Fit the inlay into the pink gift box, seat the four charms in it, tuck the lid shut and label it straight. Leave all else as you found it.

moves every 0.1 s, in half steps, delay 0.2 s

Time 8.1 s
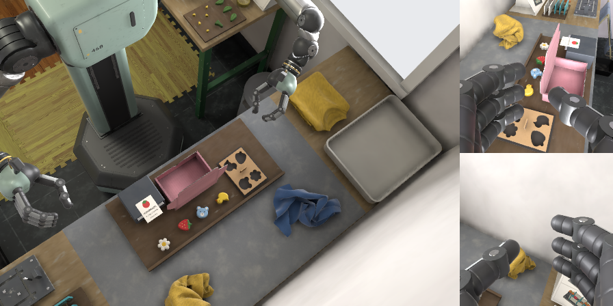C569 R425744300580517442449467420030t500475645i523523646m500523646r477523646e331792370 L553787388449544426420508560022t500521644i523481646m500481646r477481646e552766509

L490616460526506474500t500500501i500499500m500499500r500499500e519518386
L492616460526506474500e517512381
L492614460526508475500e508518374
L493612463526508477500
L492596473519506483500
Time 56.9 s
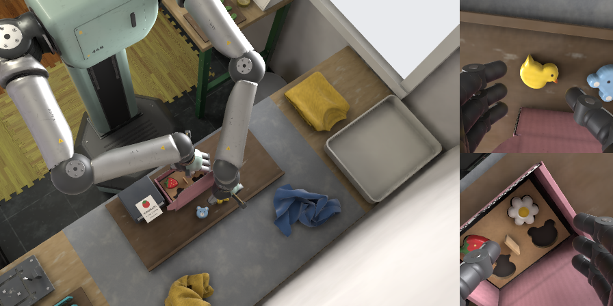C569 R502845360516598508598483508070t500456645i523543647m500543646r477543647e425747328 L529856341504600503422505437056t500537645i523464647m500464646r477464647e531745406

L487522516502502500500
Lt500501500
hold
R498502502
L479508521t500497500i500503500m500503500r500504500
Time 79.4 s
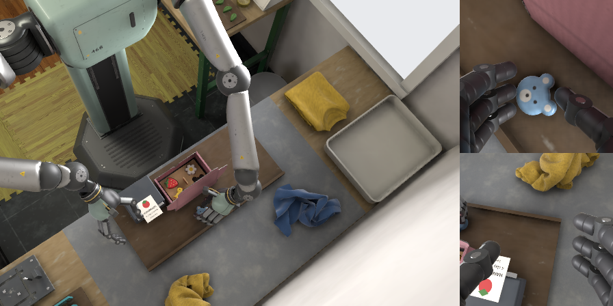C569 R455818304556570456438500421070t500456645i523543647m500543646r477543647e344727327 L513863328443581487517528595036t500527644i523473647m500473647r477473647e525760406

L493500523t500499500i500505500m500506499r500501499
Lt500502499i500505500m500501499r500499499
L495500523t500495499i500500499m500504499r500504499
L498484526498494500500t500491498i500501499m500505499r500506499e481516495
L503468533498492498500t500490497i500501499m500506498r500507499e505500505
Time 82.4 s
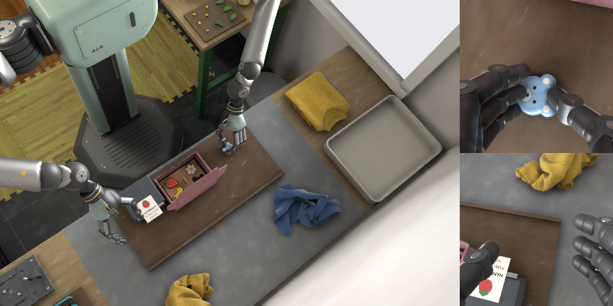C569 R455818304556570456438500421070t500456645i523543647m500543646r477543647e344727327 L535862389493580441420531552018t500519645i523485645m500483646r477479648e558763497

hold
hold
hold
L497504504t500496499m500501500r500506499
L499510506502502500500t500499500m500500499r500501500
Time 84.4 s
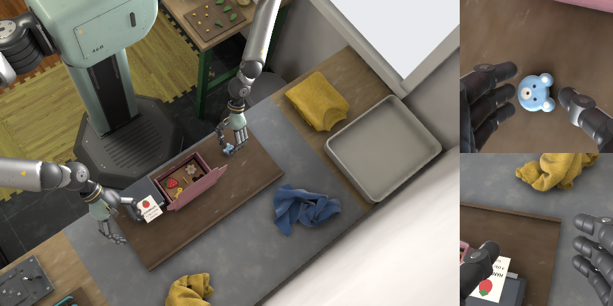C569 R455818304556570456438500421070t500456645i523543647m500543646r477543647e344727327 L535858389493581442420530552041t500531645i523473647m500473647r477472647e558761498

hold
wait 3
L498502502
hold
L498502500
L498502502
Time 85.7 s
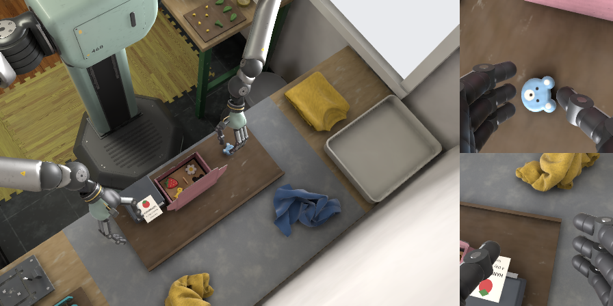C569 R455818304556570456438500421070t500456645i523543647m500543646r477543647e344727327 L534856389494581442419530551039t500529645i523472647m500472647r477472647e558760498

L490486499492440499500
L488490498484432498500t500502500e490548468
L488492500480432497500
L485494504480446499500
L485496504480460499500
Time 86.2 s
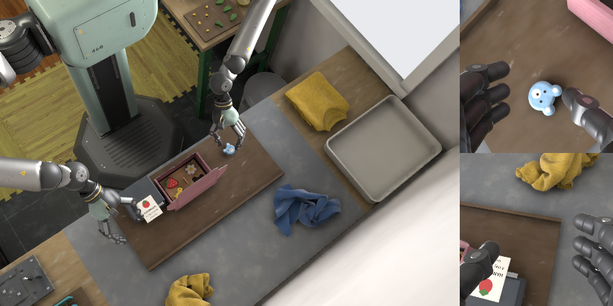C569 R455818304556570456438500421070t500456645i523543647m500543646r477543647e344727327 L534851388523577440406533505050t500535645i523467647m500467647r477467647e557764498

L488496500480466497500
L488496500480468497500
L488508502482474497500
L488522502484478496500e474550444
L490518501490486497500
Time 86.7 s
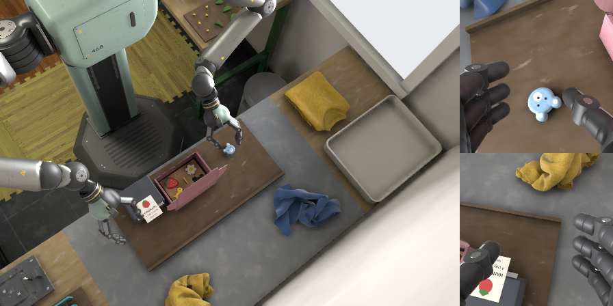C569 R455818304556570456438500421070t500456645i523543647m500543646r477543647e344727327 L533849388545567441411529466051t500535645i523467647m500467647r477467647e551779491

hold
hold
L490498503498500498500
L490498503
hold
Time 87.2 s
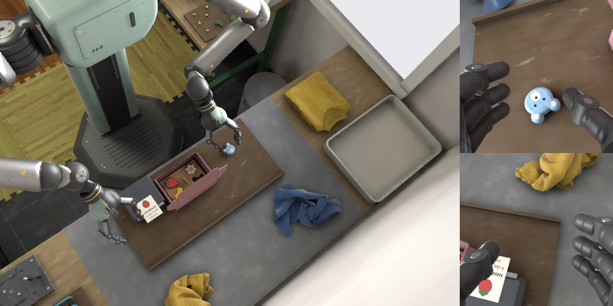C569 R455818304556570456438500421070t500456645i523543647m500543646r477543647e344727327 L533852388551564442414529457051t500535645i523467647m500467647r477467647e547786484

hold
hold
hold
L492496503
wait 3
L494524499
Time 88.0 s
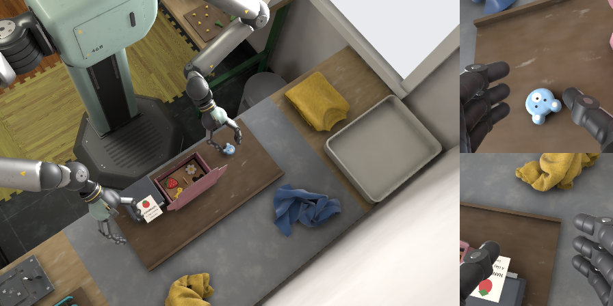C569 R455818304556570456438500421070t500456645i523543647m500543646r477543647e344727327 L533852388551563442415529457051t500535645i523467647m500467647r477467647e547787484

L497546495498498498500
L496552499
L492544501e496508487
L492526503
hold
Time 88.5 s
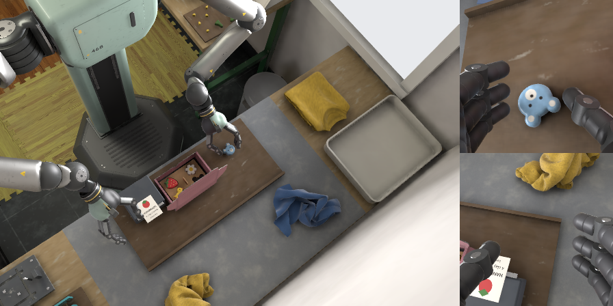C569 R455818304556570456438500421070t500456645i523543647m500543646r477543647e344727327 L534861387552563442416530456051t500535645i523467647m500467647r477467647e544790483

hold
hold
L495502505t500497500i500504500m500504500r500504500
L495500505t500494500i500507500m500507500r500507500
Lt500490500i500510500m500510500r500510500
Lt500496500i500503500m500501500r500501500
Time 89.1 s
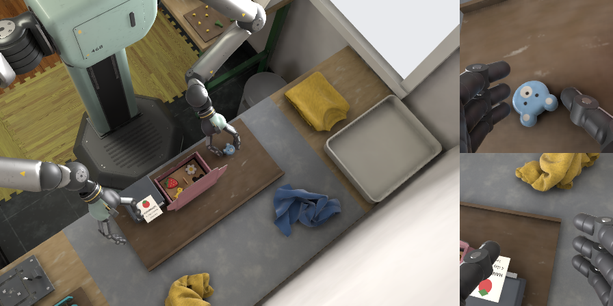C569 R455818304556570456438500421070t500456645i523543647m500543646r477543647e344727327 L534862387552562442415529455048t500533645i523467647m500467647r477467647e544790482

Lt500497499i500501499m500501499r500502499
L492494501t500495498i500501499m500501499r500504498
L492476503m500503499r500506498
L487456504502502500500t500494499i500503500m500503500r500507499
L465436501506510499500
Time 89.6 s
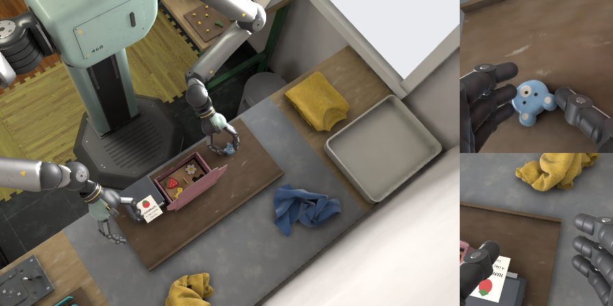C569 R455818304556570456438500421070t500456645i523543647m500543646r477543647e344727327 L534862387552563442415530456036t500527644i523474646m500474646r477472647e544790482

L437426491510522497500m500502500
L413438473513532496500t500494499i500502500m500502500r500508499e511488463
L405458456515540494500r500509498e509490467
L419480446515540492500t500493499i500502500m500502500r500510498e498504500
L445492447509532493500m500502500e480524529
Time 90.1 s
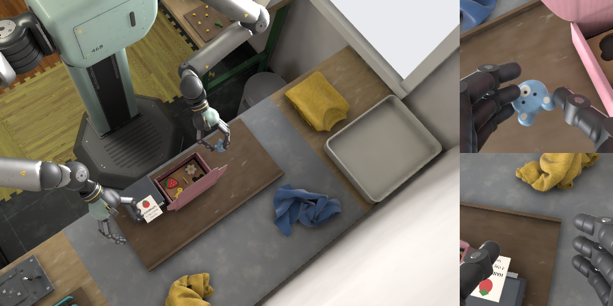C569 R455818304556570456438500421070t500456645i523543647m500543646r477543647e344727327 L524847384544567440410533472031t500526644i523477646m500477646r477471647e546787479

L463500452507528495500e460544539
L470506441505532495500e444560526
L479516424503536492500e442560494
L481532435503532494500e454544471
L485546463502522498500e472526470
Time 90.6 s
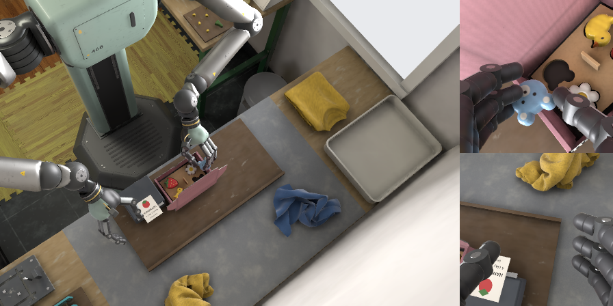C569 R455818304556570456438500421070t500456645i523543647m500543646r477543647e344727327 L509846364524572435411543514028t500525645i523479646m500480646r477471647e542793480

L494536489502510500500
L496518499
hold
hold
L498504502
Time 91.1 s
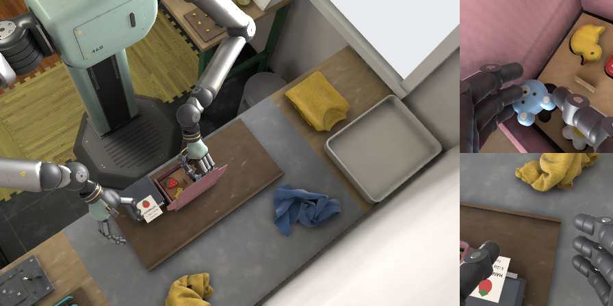C569 R455818304556570456438500421070t500456645i523543647m500543646r477543647e344727327 L506853356517573434415545528028t500525645i523479646m500480646r477471647e536798477

L496514501504498501500
L492524501508496501500
L493528503
L495524503
L497514504500500500500
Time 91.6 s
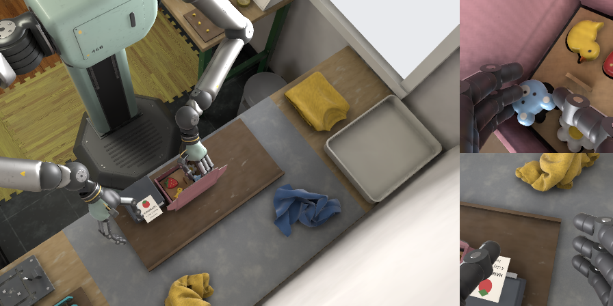C569 R455818304556570456438500421070t500456645i523543647m500543646r477543647e344727327 L506856356517575437414543528028t500525645i523479646m500480646r477471647e535800475

hold
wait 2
Lt500497499r500506499
L498502502t500501500r500501500
Li500499500m500499500r500499500
hold
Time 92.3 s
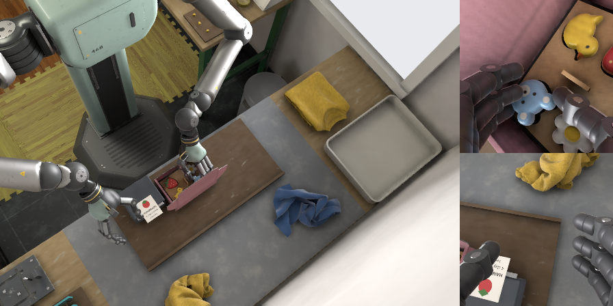C569 R455818304556570456438500421070t500456645i523543647m500543646r477543647e344727327 L505859356517576437414542528028t500525645i523479646m500480646r477471647e534800475

Lt500501500i500498500m500498500r500499500
Li500498500m500498500r500499500
Lt500502500i500497500m500497500
Lt500502500i500497500m500496500
Lm500497500r500501500
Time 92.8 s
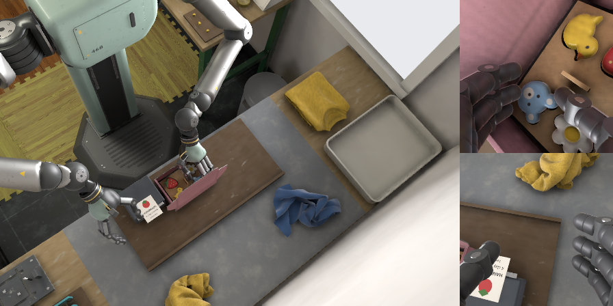C569 R455818304556570456438500421070t500456645i523543647m500543646r477543647e344727327 L505859356517576437414542528031t500527645i523477646m500478646r477469647e534800475

Lt500502500r500502500
L496492501i500499500r500503500
L493472503
L490456503m500499500
L486452502500500498500i500499500r500501499e487510478
L486460500e485510476
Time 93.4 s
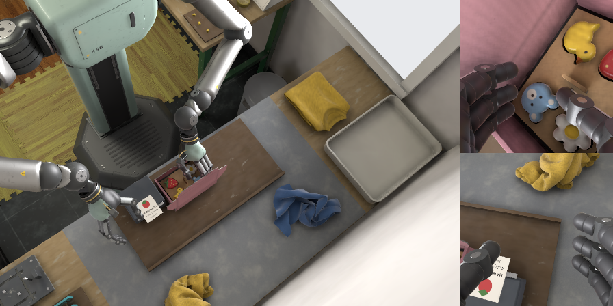C569 R455818304556570456438500421070t500456645i523543647m500543646r477543647e344727327 L505856356517576437414542528037t500529645i523474646m500474646r477471647e534800475

L494482499e485512482
L498500502i500499501m500499501
hold
hold
hold
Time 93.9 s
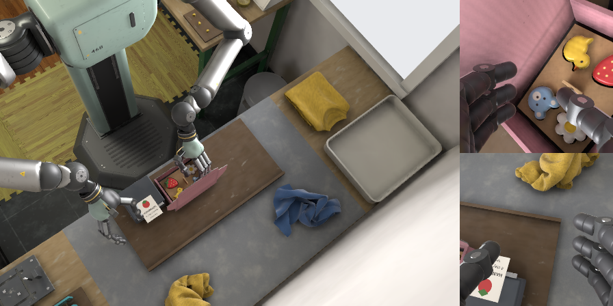C569 R455818304556570456438500421070t500456645i523543647m500543646r477543647e344727327 L503847355517576438414542528039t500529645i523473647m500473647r477472647e534800474

hold
L496504501
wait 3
L507488519499482510500t500497500i500504500m500504500r500503500
L515474539497460522500t500495500i500506500m500506500r500505500
L519472551494438529500i500506500
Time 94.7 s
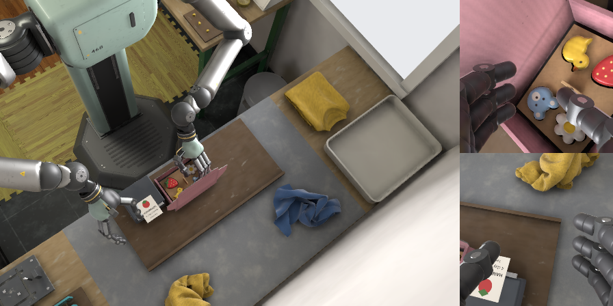C569 R455818304556570456438500421070t500456645i523543647m500543646r477543647e344727327 L503848355517576438414542528039t500529645i523473647m500473647r477472647e534801474

L523478552493424533500t500495500i500504500m500504500r500505500
L525498538489414537500t500498500r500501500
L523520524487416534500t500493498i500504499m500505499r500503499
L521530511489436523500t500498500i500501500m500501500r500502500
L511534508492460513500t500497499i500502499m500502499r500502500
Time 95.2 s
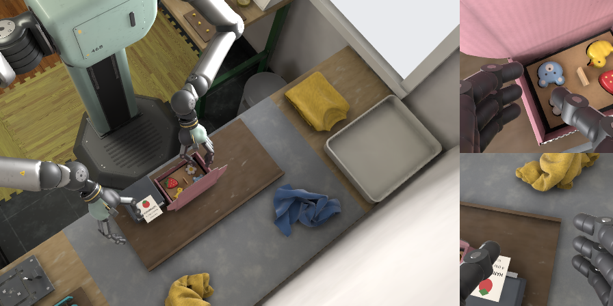C569 R455818305556570456438500421070t500456645i523543647m500543646r477543647e344727327 L509842367529580447406514470027t500523645i523479647m500479647r477478646e529804482

L503520505493478505500t500501501i500499500m500499500
hold
hold
hold
L492522499500502500500
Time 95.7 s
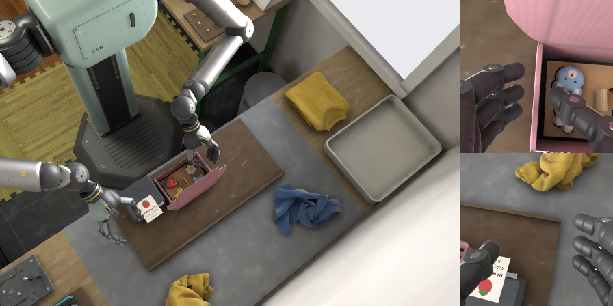C569 R455818304556570456438500421070t500456645i523543647m500543646r477543647e344727327 L513848369536581454421500438023t500521644i523481646m500481646r477480646e535799477

L490542499
L490546501498502500500
L492538499
L492524501498502498500
hold
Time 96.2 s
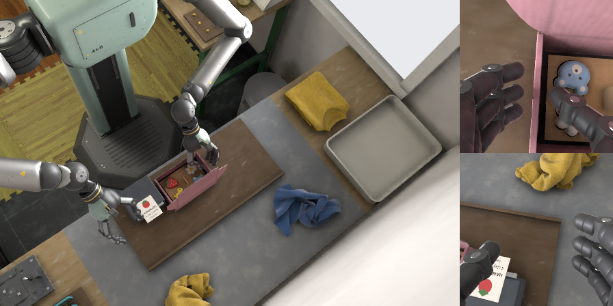C569 R455818304556570456438500421070t500456645i523543647m500543646r477543647e344727327 L513855369536581454421500439024t500522645i523480646m500480646r477480646e534800477

hold
L494500501
Lt500498500i500501500m500501500r500501500
Lt500495500i500505500m500504500r500504500
L494500499498500500500
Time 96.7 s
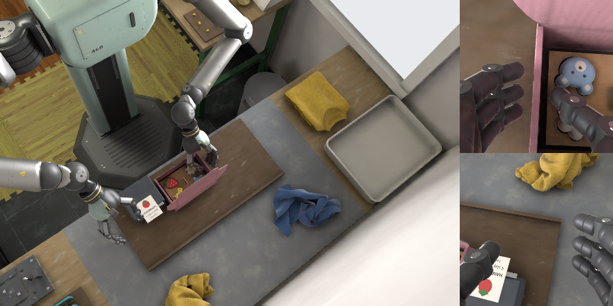C569 R455818304556570456438500421070t500456645i523543647m500543646r477543647e344727327 L513858369536581454421500439024t500522645i523480646m500480646r477480646e534800476

Lt500495500i500505500m500504500r500504500
L496498501t500495500i500505500m500504500r500504500
L501498506t500495500i500505500m500504500r500504500
L506500513t500495500i500505500m500505500r500504500
L512500516t500501500i500505500m500505500r500504500
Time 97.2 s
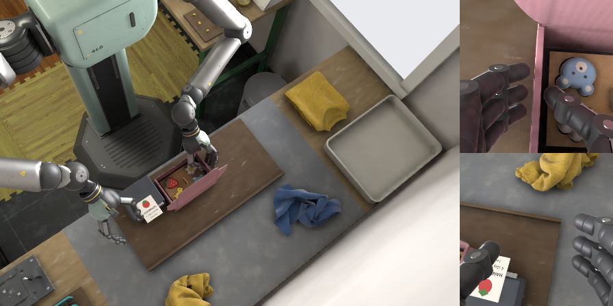C569 R455818304556570456438500421070t500456645i523543647m500543646r477543647e344727327 L513858369536581453421500439013t500516645i523486646m500485646r477485646e534800477

L514500516t500501500i500505500m500505500r500504500
L512500516i500505500m500505500r500504500
L512502516i500505500m500505500r500504500
L514502514i500501500m500504500r500504500
L510502514t500497499i500501499m500500499r500499500
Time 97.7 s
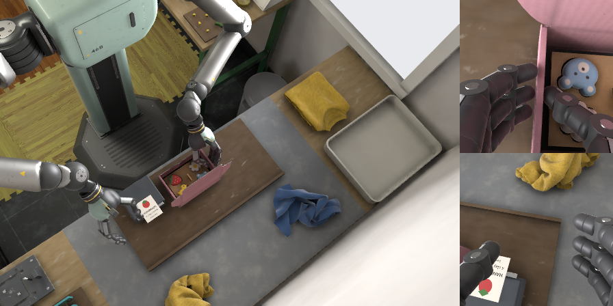C569 R455818304556570456438500421070t500456645i523543647m500543646r477543647e344727327 L518858372535581453421500439006t500515645i523493647m500492647r477491646e533800483

L503502508t500494498i500502499m500501499r500500499
Lt500491496i500504498m500502498r500502498
Lm500503499r500503499
Lt500492497
hold
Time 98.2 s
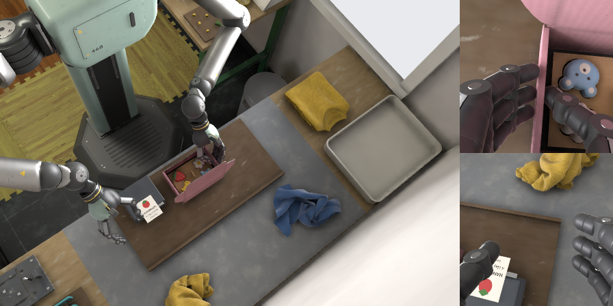C569 R455818304556570456438500421070t500456645i523543647m500543646r477543647e344727327 L521858375535581453421500439004t500515645i523494647m500493646r477492646e532800488

hold
L496500499
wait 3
L494500501t500497499i500502499m500502499r500501499
Lt500501500i500501500m500501500r500501500
Li500499500m500499500r500499500
hold
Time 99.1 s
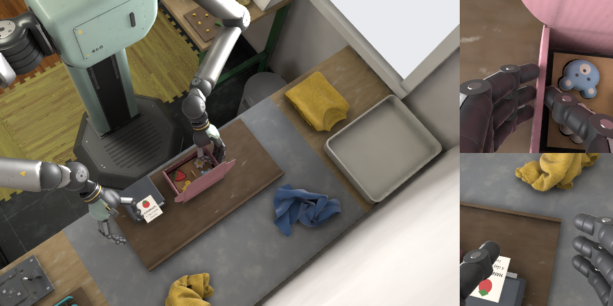C569 R455818304556570456438500421070t500456645i523543647m500543646r477543647e344727327 L521858375536581453421500439004t500515645i523494647m500493647r477492646e532800488

Lt500501500i500498500m500498500r500498500
Lm500498500
Lt500505500i500495500m500495500r500495500
Lt500508500i500488500m500489500r500490500
Lt500508500i500488500m500489500r500489500
Lt500505500
Lt500501500
Lt500499500i500498500m500498500
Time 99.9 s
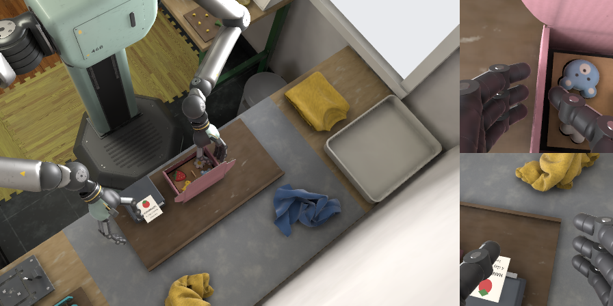C569 R455818304556570456438500421070t500456645i523543647m500543646r477543647e344727327 L521858375536581453421500439021t500522645i523483647m500483647r477483646e532800488

hold
hold
L494490501
L494472501
L494456499
L494448499
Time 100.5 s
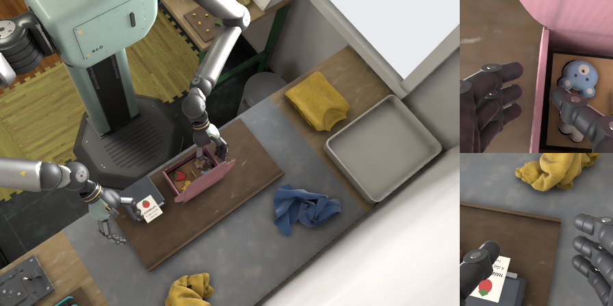C569 R455818304556570456438500421070t500456645i523543647m500543646r477543647e344727327 L521856375535581453421500439026t500523645i523479647m500479647r477479646e532800488

L494458501
L494482501
L494496499
hold
hold
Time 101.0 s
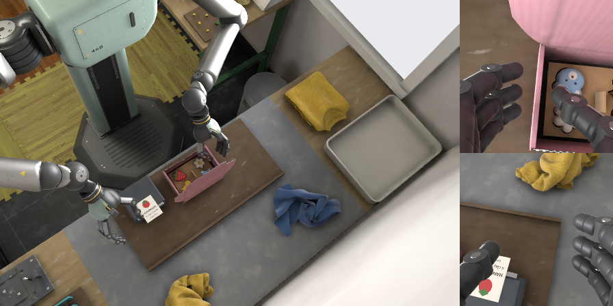C569 R455818304556570456438500421070t500456645i523543647m500543646r477543647e344727327 L521847375535581453421500439026t500523645i523479647m500479647r477479646e530801490

L497482508t500503500i500497500m500497500r500497500
L505462519t500506500i500494500m500494500r500494500
L522452542
L539452562
L544458571
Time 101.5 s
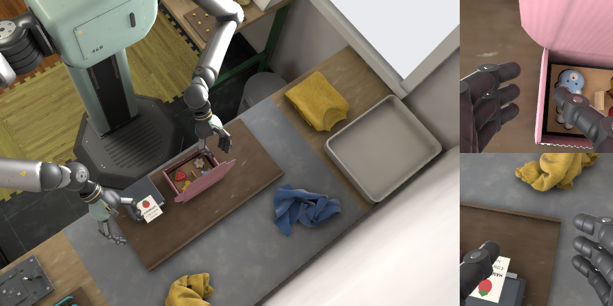C569 R455818304556570456438500421070t500456645i523543647m500543646r477543647e344727327 L522842377535581453420500439031t500525645i523477647m500477647r477477646e527803493

L546460571
L543462565500496498500e299550436
L536468558e340528404
L528474543e396514398
L515488522e468508429
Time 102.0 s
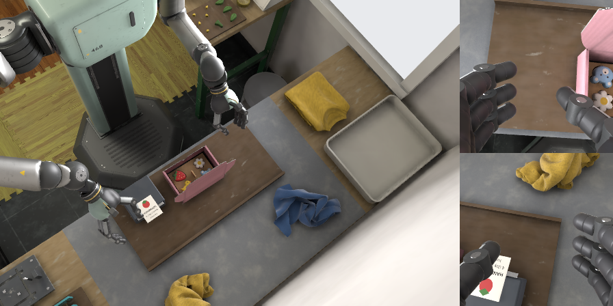C569 R455818305556570456438500421070t500456645i523543647m500543646r477543647e344727327 L535829394536581453421500439038t500529645i523473647m500473647r477473646e477816501

hold
hold
hold
hold
hold
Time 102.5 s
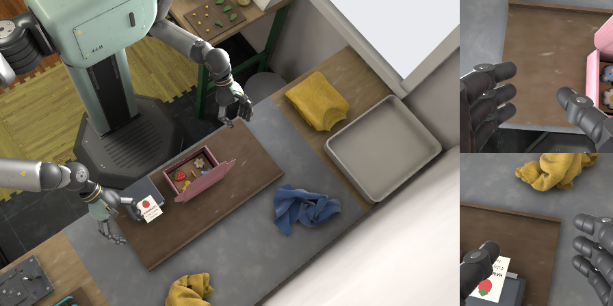C569 R455818304556570456438500421070t500456645i523543647m500543646r477543647e345727327 L539825399536581453421500439038t500529645i523473647m500473647r477473646e458816490

L497504504
L497504504
hold
hold
hold
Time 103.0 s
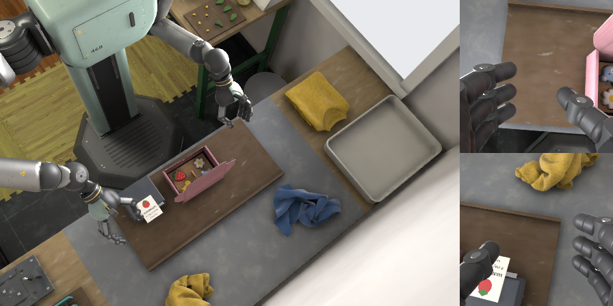C569 R455818304556570456438500421070t500456645i523543647m500543646r477543647e345727327 L538825399537580453421500439038t500529645i523473647m500473647r477473646e459816491

hold
L501498496498502498500
L503488480495506495500
L506478462491508491500
L504466446488512486500
L504452432485518482500
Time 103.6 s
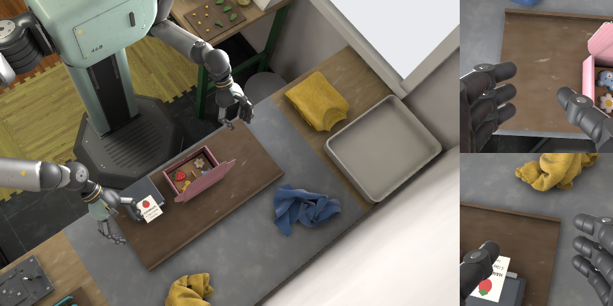C569 R455818304556570456438500421070t500456645i523543647m500543646r477543647e344727327 L539823395537578450419501441038t500529645i523473647m500473647r477473646e460817490

L498440415479522477500
L488426401476524472500e592510449
L479420398474528472500e601506446
L465412394472534470500e591500432
L449408393470538467500e585494428
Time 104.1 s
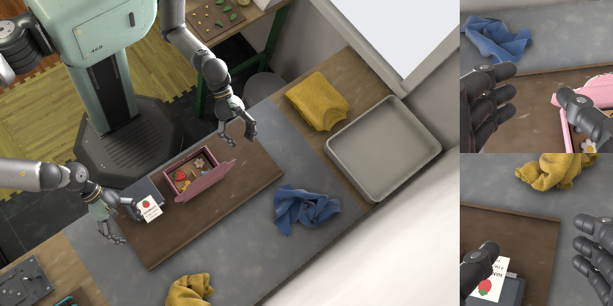C569 R455818304556570456438500421070t500456645i523543647m500543646r477543647e345727327 L538806372540560431411510457038t500529645i523473647m500473647r477473646e478819486

L433406393471540465500e596486427
L421416404473544466500e603476430
L411426416475548466500e611464435
L407446434480550469500e612452442
L408464450486550470500e613440448
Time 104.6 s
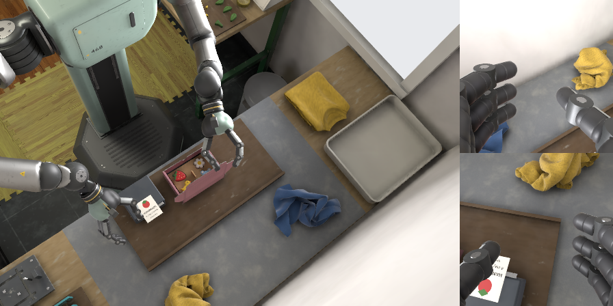C569 R455818304556570456438500421070t500456645i523543647m500543646r477543647e344727327 L522781342523529407406532487038t500529645i523473647m500473647r477473646e504816475

L416486465492550473500e612430454
L428506479498550473500e607422461
L445524492504548474500e600416466
L467538507509542477500e591412475
L487548518517538482500e580410481
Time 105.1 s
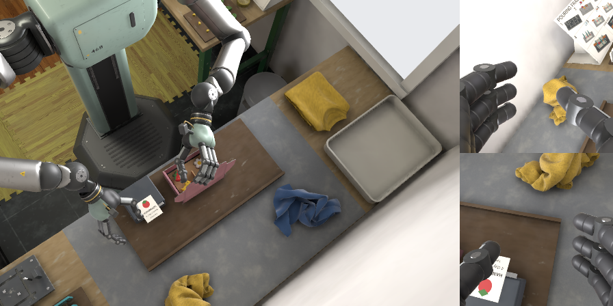C569 R455818304556570456438500421070t500456645i523543647m500543646r477543647e344727327 L500776331485520403421556524038t500529645i523473647m500473647r477473646e532801467

L508554527520532485500e569410486
L525554534522526487500e558414490
L541552540524522489500e547420495
L550544544525516492500e539426496
L554538544525510494500e531434496
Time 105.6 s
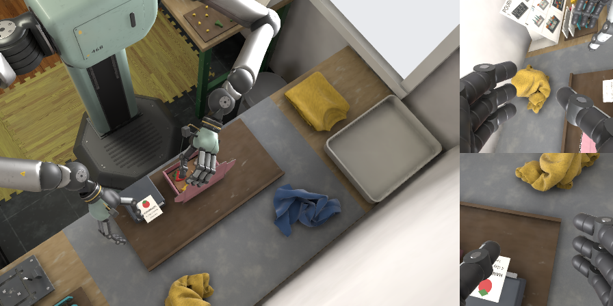C569 R455818304556570456438500421070t500456645i523543647m500543646r477543647e344727327 L500790336463539416441560554038t500529645i523473647m500473647r477473646e553778468

L556532545523506495500e521446493
L550524542521504497500e515456492
L547520539518502499500e512464490
L540512532514500500500e508472487
L530508527512500502500e507478483
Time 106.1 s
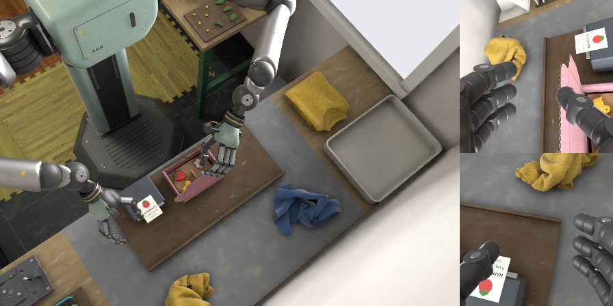C569 R455818304556570456438500421070t500456645i523543647m500543646r477543647e344727327 L514799348459558429448549570038t500529645i523473647m500473647r477473646e562760475

L519506519508500501500
L510506512
hold
hold
L498520502
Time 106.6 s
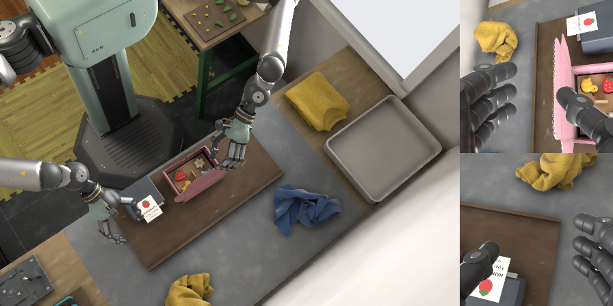C569 R455818304556570456438500421070t500456645i523543647m500543646r477543647e344727327 L521801353458562434448543574038t500529645i523473647m500473647r477473646e563754478

L497544504
L499564504
L499572504500500498500
L499566504
L499554504
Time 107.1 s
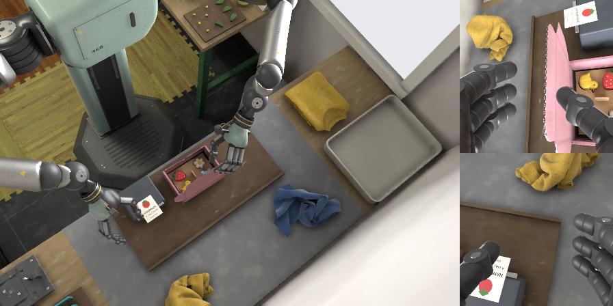C569 R455818304556570456438500421070t500456645i523543647m500543646r477543647e344727327 L521811353458563434448543574038t500529645i523473647m500473647r477473646e562757479

L497532504
hold
hold
hold
hold
hold
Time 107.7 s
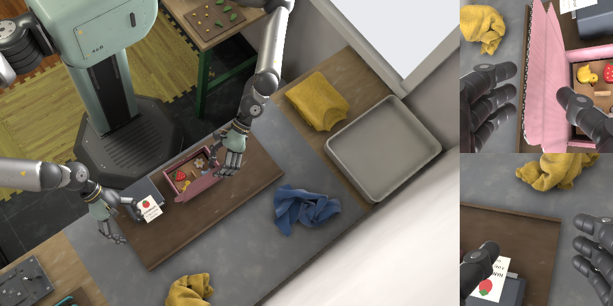C569 R455818304556570456438500421070t500456645i523543647m500543646r477543647e344727327 L521820353459563434448543574038t500529645i523473647m500473647r477473646e561762478

L502500502
hold
L499500504
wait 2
R504502513518514490500t500502500i500498500m500498500r500499500e528510486
R511500524535530481500t500506500i500495500m500494500r500495500e527526484
R515502535550546473500t500509500i500492500m500491500r500492500e529532480
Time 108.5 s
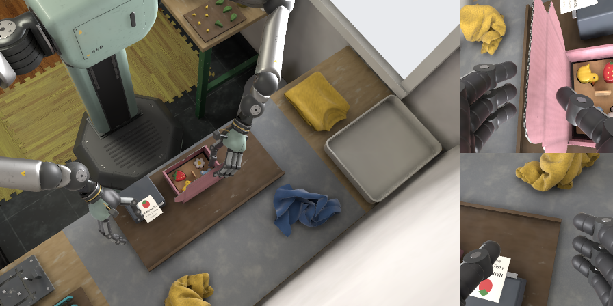C569 R455818304556570456438500421070t500456645i523543647m500543646r477543647e344727327 L521820353459563434448543574038t500529645i523473647m500473647r477473646e561762478

R520500543563556469500t500511500i500490500m500489500r500489500e540518478
R524500546569562468500t500512500i500489500m500489500r500489500
R526502546571566470500t500503499i500498499m500499500r500498499
R526504546571566474500t500511498i500494499m500495500r500494499
R524502546572568476500t500502500i500497500m500498500r500497500
